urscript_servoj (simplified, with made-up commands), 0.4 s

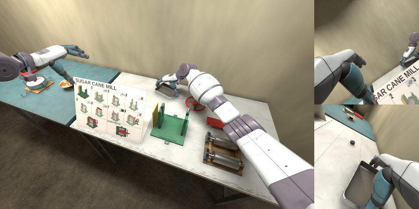R joints 69 19 -41 62 62 -62 -33, 890 -75 28, 2 4 -100, 61 79 5, 119, tips 21 -33 141, 30 148 140, 6 150 141. L joints 44 80 -24 116 73 -27 10, 702 381 335, 48 -22 -85, -77 37 -53, 119, tips 21 14 152, 30 -130 154, 6 -130 154. Torso joints 511. Base. Head 0 48. Camera 172 0 660, 67 0 -74, 0 -100 0
right: servoj([1.1985, 0.3261, -0.7168, 1.0796, 1.0812, -1.0757, -0.5697])
right: rq_move(0)
right: set_thumb([0.021, -0.033, 0.141])
right: set_index([0.030, 0.148, 0.140])
right: set_middle([0.006, 0.150, 0.141])
left: servoj([0.7679, 1.3945, -0.4214, 2.0235, 1.2795, -0.4683, 0.1665])
left: rq_move(0)
left: set_thumb([0.021, 0.014, 0.152])
left: set_index([0.030, -0.130, 0.154])
left: set_middle([0.006, -0.130, 0.154])
set_torso([0.511])
set_base([0.000, 0.000, 0.0000])
set_head([-0.0004, 0.8349])

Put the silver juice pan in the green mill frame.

right: servoj([1.1964, 0.3248, -0.7171, 1.0747, 1.0796, -1.0704, -0.5739])
right: set_thumb([0.021, -0.035, 0.139])
right: set_index([0.030, 0.150, 0.140])
right: set_middle([0.006, 0.151, 0.140])
left: set_thumb([0.021, 0.013, 0.152])
set_base([0.000, 0.000, -0.0002])
